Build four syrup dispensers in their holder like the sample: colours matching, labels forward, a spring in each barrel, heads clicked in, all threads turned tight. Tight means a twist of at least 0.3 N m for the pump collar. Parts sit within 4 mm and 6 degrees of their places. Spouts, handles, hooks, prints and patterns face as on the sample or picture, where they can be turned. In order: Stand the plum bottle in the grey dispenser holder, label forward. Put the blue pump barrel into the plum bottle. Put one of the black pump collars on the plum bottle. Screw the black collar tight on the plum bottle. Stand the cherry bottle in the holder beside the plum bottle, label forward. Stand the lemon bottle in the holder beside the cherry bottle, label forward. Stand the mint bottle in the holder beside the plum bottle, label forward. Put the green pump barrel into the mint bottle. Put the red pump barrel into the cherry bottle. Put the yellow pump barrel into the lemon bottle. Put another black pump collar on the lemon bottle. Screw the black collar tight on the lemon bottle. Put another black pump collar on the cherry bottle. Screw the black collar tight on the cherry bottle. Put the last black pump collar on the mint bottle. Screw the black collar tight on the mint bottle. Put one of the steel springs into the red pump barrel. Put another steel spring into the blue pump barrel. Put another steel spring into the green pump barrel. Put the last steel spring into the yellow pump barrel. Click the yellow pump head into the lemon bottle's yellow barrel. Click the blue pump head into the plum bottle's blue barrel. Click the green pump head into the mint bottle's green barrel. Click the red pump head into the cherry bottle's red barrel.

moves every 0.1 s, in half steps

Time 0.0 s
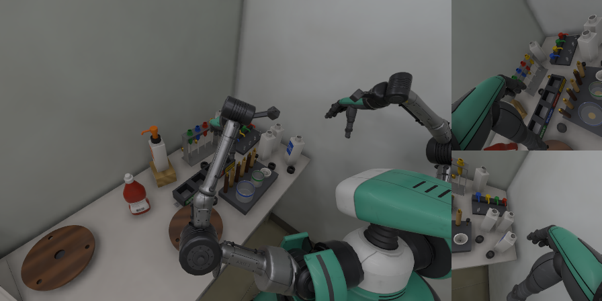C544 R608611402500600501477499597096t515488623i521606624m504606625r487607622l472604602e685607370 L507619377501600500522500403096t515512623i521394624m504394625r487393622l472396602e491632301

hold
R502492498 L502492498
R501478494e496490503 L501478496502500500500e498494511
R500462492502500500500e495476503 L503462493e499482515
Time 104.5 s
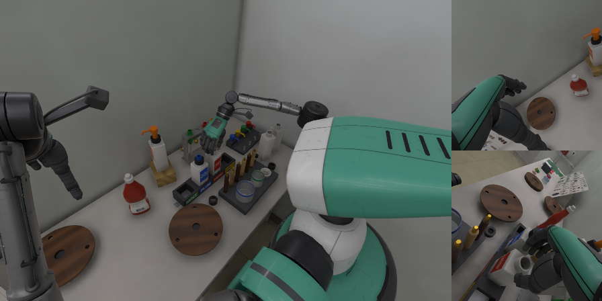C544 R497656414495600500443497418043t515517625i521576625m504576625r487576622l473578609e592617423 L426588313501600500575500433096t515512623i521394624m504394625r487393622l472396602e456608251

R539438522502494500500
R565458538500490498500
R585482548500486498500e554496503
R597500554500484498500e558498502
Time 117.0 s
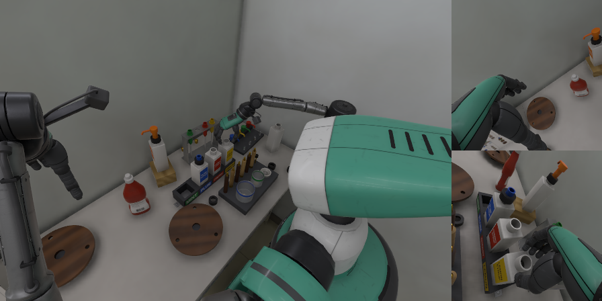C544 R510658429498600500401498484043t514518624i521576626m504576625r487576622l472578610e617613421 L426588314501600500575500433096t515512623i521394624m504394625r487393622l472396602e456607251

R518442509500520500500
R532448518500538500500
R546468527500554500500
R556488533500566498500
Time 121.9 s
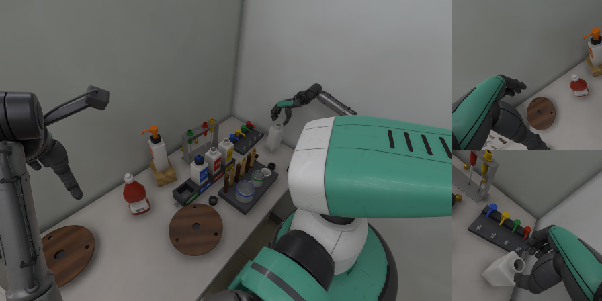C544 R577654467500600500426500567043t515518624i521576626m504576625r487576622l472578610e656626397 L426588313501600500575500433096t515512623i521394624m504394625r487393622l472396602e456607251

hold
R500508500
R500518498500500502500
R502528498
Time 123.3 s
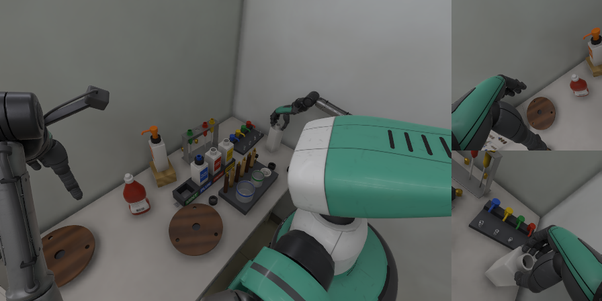C544 R577662467499600501426499567035t515521624i521572626m504572625r487573622l472575610e658627396 L426588313501600500575500433096t515512623i521394624m504394625r487393622l472396602e456607251

Rt500504500i500499500m500495500r500494500l500496500
Rm500495500r500494500l500496500
Rt500504500m500495500r500494500l501495500
Rt500504500m500495500r500494500l501495500
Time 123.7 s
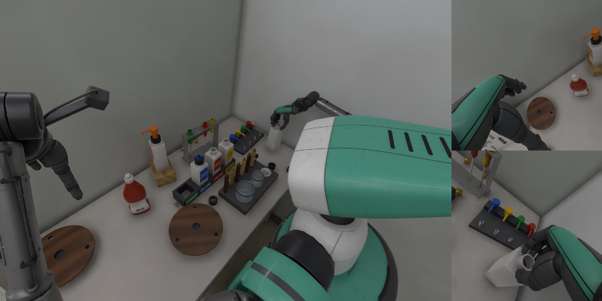C544 R577662467499600501426499567028t515525624i521570626m504566625r487565622l472570610e658627396 L426588313501600500575500433096t515512623i521394624m504394625r487393622l472396602e456607251

Rt500499500m500495500r500494500l500495500
Rt500505499i499496499m500499499r500498500l500495500
Rt501516496i499491498m501497498
Rt502526492i499487496m501495497
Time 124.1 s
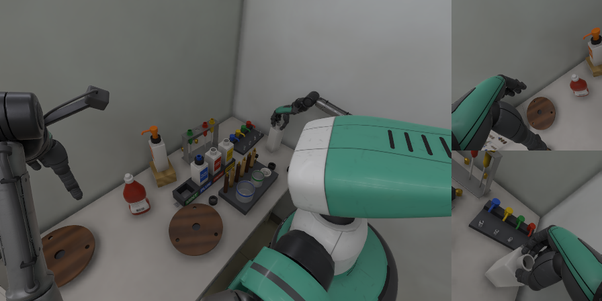C544 R577662467499600501426499567026t515525624i521568625m504565625r487561622l472565610e658627396 L426588313501600500575500433096t515512623i521394624m504394625r487393622l472396602e456607251

Ri500489497m501492497
R498492498t501522493i500488497m500489497r500499500l500499500
R498476498e496506503
R491452494500502500500t500514496i499492498m500491497
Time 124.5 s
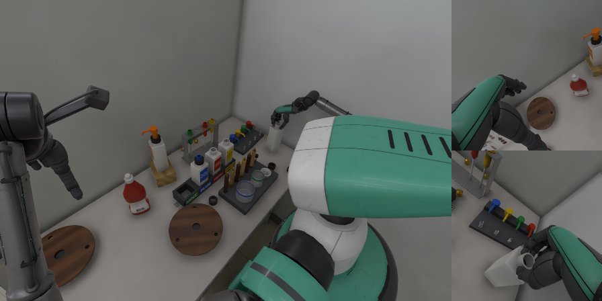C544 R577660467500600500426499567021t516529624i521565625m503566626r487561622l473563610e657627396 L426588314501600500575500433096t515512623i521394624m504394625r487393622l472396602e456607251

R478428482500508500500
R461418469500514500500t500515495i499491497
R449418460500518500500t500518494i500490497m501491496
R441420453500520500500t501521493i500489497m501490496
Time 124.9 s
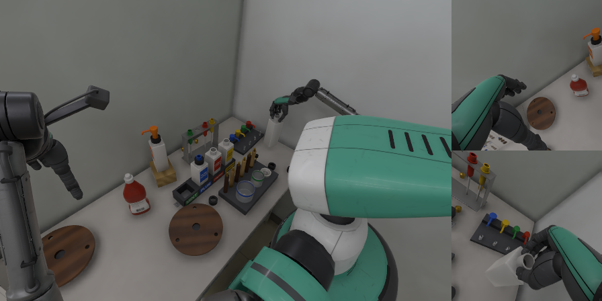C544 R569645461499600501432499573022t516529624i521565625m503566626r487560622l473563610e654624400 L426588313501600500575500433096t515512623i521394624m504394625r487393622l472396602e456607251

R439420451500520500500t501523492
R439422451500520500500t501524492i499488496m501489496r500499500l500498500
R439422451500520500500
R439422451500520500500
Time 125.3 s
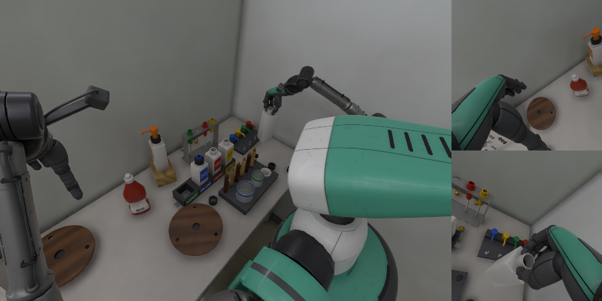C544 R556629451499600501444499583021t516529624i521565625m504566626r487560622l472561610e645616408 L426588314501600500575500433096t515512623i521394624m504394625r487393622l472396602e456607251

R439424451500522500500e435442534
R434432448500522500500e432434528
R429442443500524500500e423432524
R422456439500526500500e414430518
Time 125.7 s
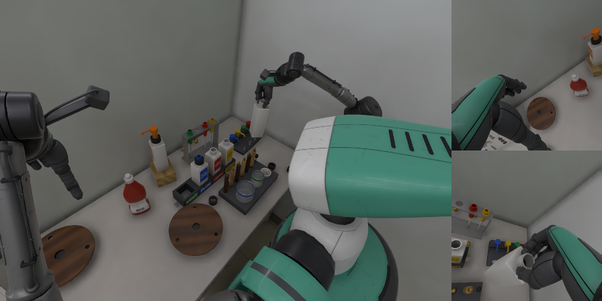C544 R542614440499600501458499591021t516529624i521565625m504566626r487560622l472561610e630603415 L426588314501600500575500433096t515512623i521394624m504394625r487393622l472396602e456607251

R417470435500528500500
R417478433500528500500
R416482432498528500500
R416482432498528500500e396434481
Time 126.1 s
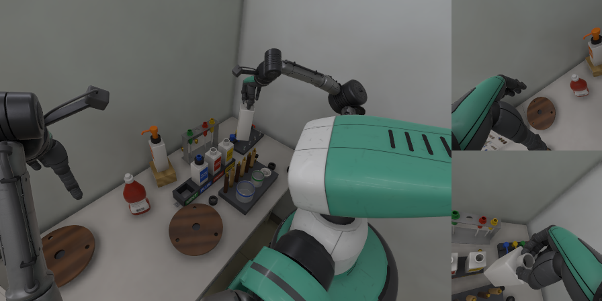C544 R525609426499600501478499598021t516529624i521565625m504566626r487560622l472561610e610590416 L426588314501600500575500433096t515512623i521394624m504394625r487393622l472396602e456607251

R414484432500530500500e402422461
R416484432500530500500e404416442
R416486432500528500500e404426432
R417486433500528502500e403438424
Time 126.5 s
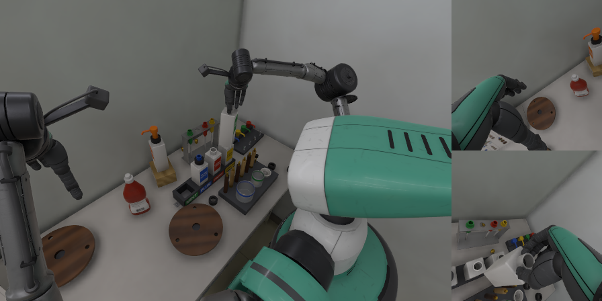C544 R506606412500600500499500600021t516529624i521565625m504566626r487559622l472561610e589573406 L426588313501600500575500433096t515512623i521394624m504394625r487393622l472396602e456607251

R415488434500528502500e398456421
R414490432500528502500e396470413
R414494432500530500500e394490412
R416504432502528500500t500523492m501488495e391516418
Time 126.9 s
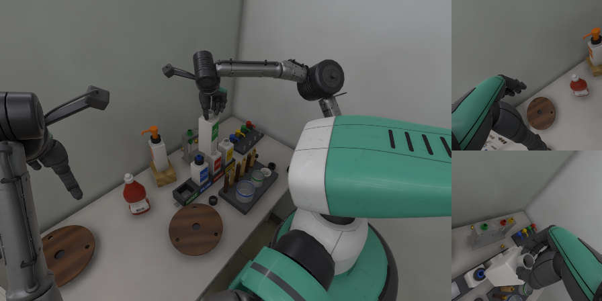C544 R488605398500600500521500598021t516529624i521565625m504566626r487559622l472561610e566567388 L426588313501600500575500433096t515512623i521394624m504394625r487393622l472396602e456607251

R419518433502526502500e394542430
R431544445500524502500e409556447
R452572463500518500500e436560475
R471594477500510500500e458558505
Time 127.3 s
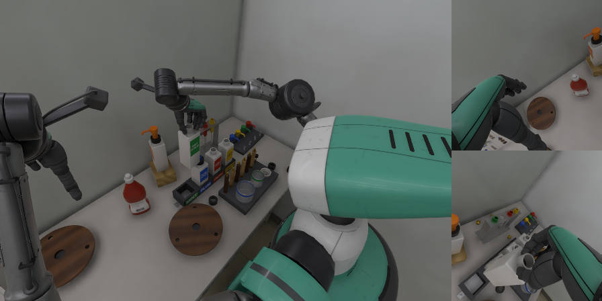C544 R473614387500600501538499593021t516529624i521565625m504566626r487559622l472561610e547577377 L426588313501600500575500433096t515512623i521394624m504394625r487393622l472396602e456607251

R483604485500506502500e470558523
R487602488500504502500e477558525
R487598488498504500500e475562519
R490582490498504500500e478554513
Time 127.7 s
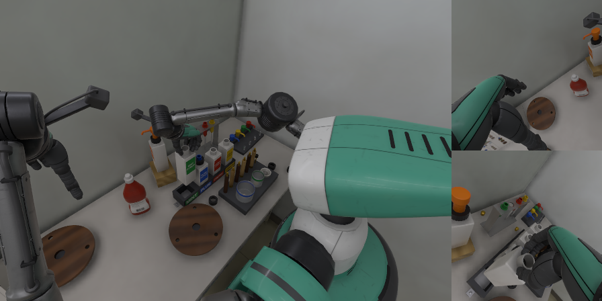C544 R470636384500600500541500591021t515529624i521565625m504566626r487559622l472561610e541590381 L426588314501600500575500433096t515512623i521394624m504394625r487393622l472396602e456607251

R493558493e484544510
R497532496e491528508
R500514498
hold
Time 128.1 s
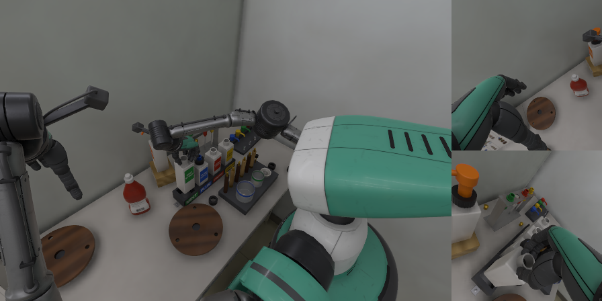C544 R468644383500600500542500591021t515529624i521565625m504566626r487559622l472561610e539597383 L426588313501600500575500433096t515512623i521394624m504394625r487393622l472396602e456607251

hold
hold
R504502499501500506500
R508508498500500510500
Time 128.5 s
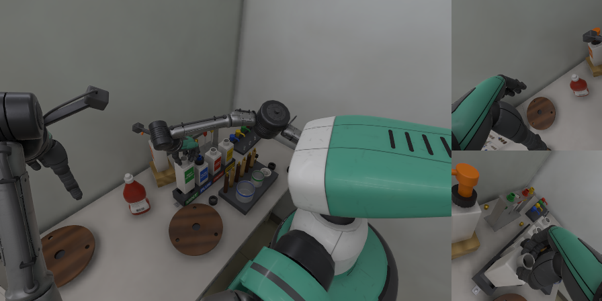C544 R468645383498600500542500591021t515529624i521565625m504566626r487559622l472561610e540597384 L426588313501600500575500433096t515512623i521394624m504394625r487393622l472396602e456607251

R512512498501498514500
R511514496501498514500e522490526
R507514496500498510500e517484515
R506512499e507488505
